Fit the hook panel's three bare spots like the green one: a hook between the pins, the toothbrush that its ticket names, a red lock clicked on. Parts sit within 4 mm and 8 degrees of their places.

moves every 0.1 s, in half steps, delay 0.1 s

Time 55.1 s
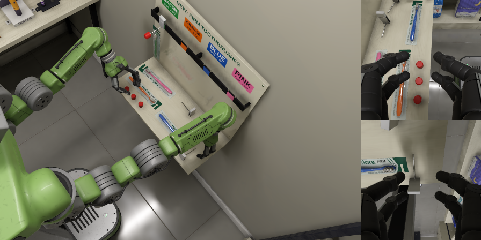C566 R550824357477596483559499420046t518469647i518531647m482531647r482469647e499760326 L478812418554572456428512432036t518526647i518474647m482474647r482526647e395774386

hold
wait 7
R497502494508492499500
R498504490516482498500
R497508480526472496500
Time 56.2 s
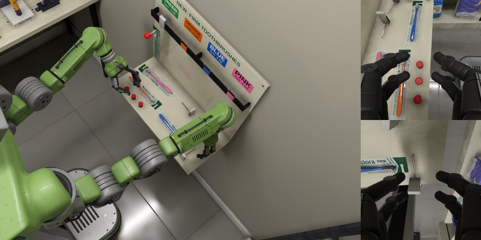C566 R550824357477596483560500420046t518469647i518531647m482531647r482469647e498761325 L478812418554572456428512432036t518526647i518474647m482474647r482526647e395774386

R494508471534464495500
R488510463538460494500
R488508463538458494500
R488508463538458494500
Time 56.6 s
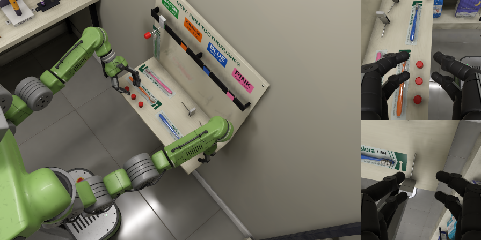C566 R549826353483598498576512436046t518469647i518531647m482531647r482469647e492772315 L478812418554571456428512432036t518526647i518474647m482474647r482526647e395774386

R489508465540458494500
R489506465542456494500e483544452 Le502498502
R491504467542454494500
R492502471542452496500
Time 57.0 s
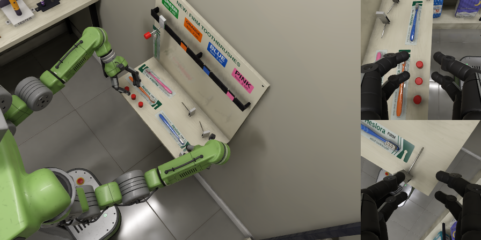C566 R547828346484596523593522470046t518469647i518531647m482531647r482469647e486782304 L478812418554572456428512432036t518526647i518474647m482474647r482526647e395774386

R492502477542454496500
R495502481542456494500
R495502483542456494500
R496502488540456494500
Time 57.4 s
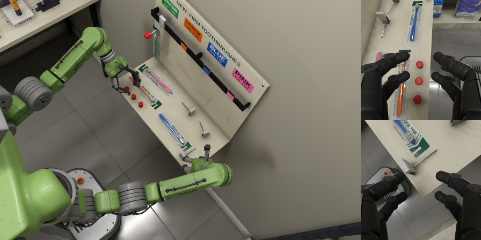C566 R546829342477587544597522509046t518469647i518531647m482531647r482469647e486786297 L478812418554572456428512432036t518526647i518474647m482474647r482526647e395774386

R495504493540456494500
R493506497536462495500
R490506502530468495500
R487508506522476497500
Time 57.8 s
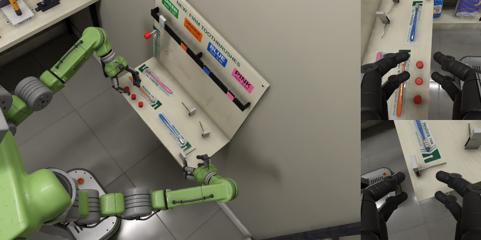C566 R545829340464573558590510542046t518469647i518531647m482531647r482469647e491786293 L478812418554572456428512432036t518526647i518474647m482474647r482526647e395774386

R485510508516482498500
hold
hold
hold
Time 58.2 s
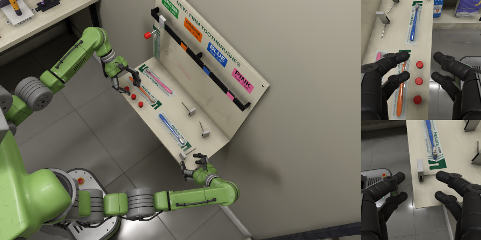C566 R543831342458567561584503555046t518469647i518531647m482531647r482469647e493786293 L478812418554572456428512432036t518526647i518474647m482474647r482526647e395774386

hold
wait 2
R496500501
hold
R498500500
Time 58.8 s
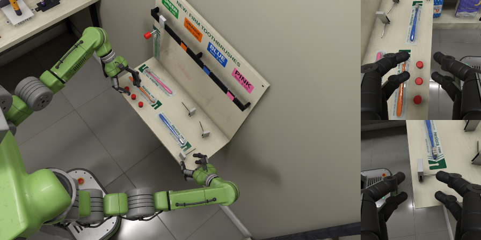C566 R543831342458567561584503554046t518469647i518531647m482531647r482469647e492786293 L478812418554572456428512432036t518526647i518474647m482474647r482526647e395774386

R498498500
hold
hold
Rt500505500i500495500m500495500r500505500
hold
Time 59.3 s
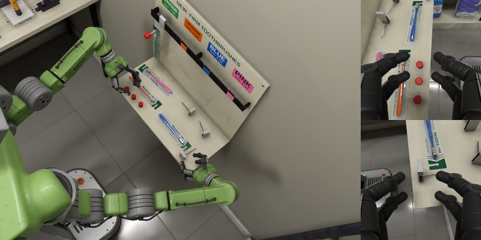C566 R543831342458567561584503554046t518469647i518531647m482531647r482469647e492786293 L478812418554572456428512432036t518526647i518474647m482474647r482526647e395774386

hold
hold
hold
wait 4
R488514516500496500500
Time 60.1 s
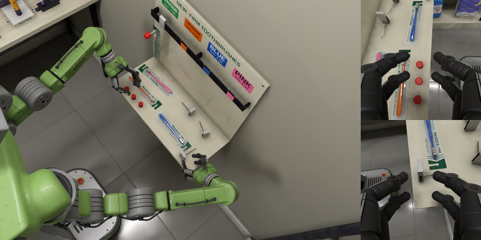C566 R543831342458567561584503554036t518474647i518526647m482526647r482474647e492786293 L478812418554572456428512432036t518526647i518474647m482474647r482526647e395774386

R478528530500492498500
R475534534
R478528528
R486516514500500500500
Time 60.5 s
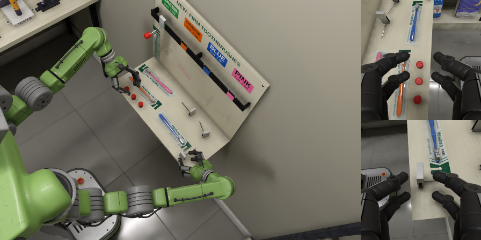C566 R539837347456568559582503557036t518474647i518526647m482526647r482474647e491789296 L478812418554572456428512432036t518526647i518474647m482474647r482526647e395774386

R493504505
hold
hold
Rt500509500i500492500
Rt500517500i500488501
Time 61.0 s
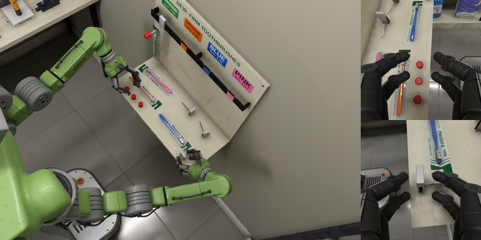C566 R538838349456567559582503558036t518474647i518526647m482526647r482474647e490791296 L478812417554572456428512432036t518526647i518474647m482474647r482526647e395774386

Ri500488501
Ri500489500
Ri500493499
Ri500492498
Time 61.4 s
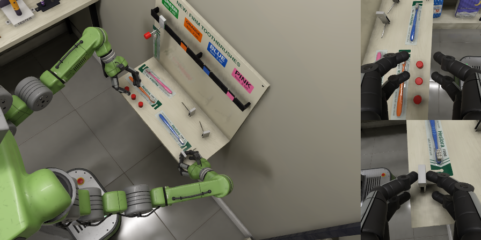C566 R538838349456567559582503557010t518489647i518515648m482526647r482474647e490791296 L478812418554572456428512432036t518526647i518474647m482474647r482526647e395774386

Rt500503499i500490496
Rt500504498i500487494
Rt500506497i500486493
Rt500508496i500485492
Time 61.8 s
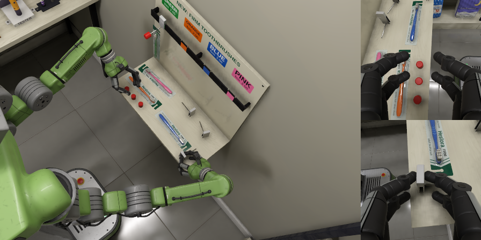C566 R538838349456567559582503557007t518489647i518512648m482526647r482474647e490791296 L478812418554572456428512432036t518526647i518474647m482474647r482526647e395774386

Rt500510496i500485493
hold
R498494500
R496480503498506500500e494506501 Le502498502
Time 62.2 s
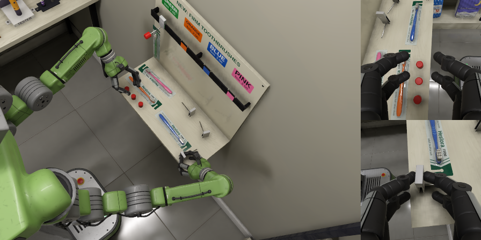C566 R538838349456567559582503557006t518488647i518510646m482526647r482474647e490791296 L478812418554572456428512432036t518526647i518474647m482474647r482526647e395774386

R495464507494512499500
R493456519490526498500
R491456534485538496500
R487464548483548496500
